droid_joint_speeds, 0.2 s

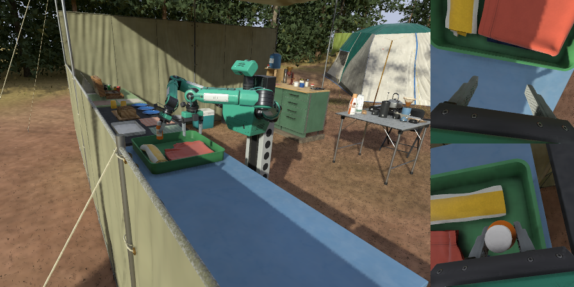R joints 115 46 -117 111 -105 67 -104, 640 -242 130, 47 -6 -88, -13 -99 -1, 43. L joints 115 31 -106 85 111 -89 -48, 644 169 223, 0 0 -100, -99 15 0, 88. Torso joints 504. Base. Camera 1424 1319 670, -60 -73 -34, -78 63 3

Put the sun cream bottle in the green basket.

[-0.22, 0.00, -0.11, 0.09, -0.32, -0.14, 0.23, 0.66, 0.00, 0.00, 0.00, 0.01, 0.00, 0.01, 0.00, 0.20, 0.003, 0.000, 0.000, 0.00]
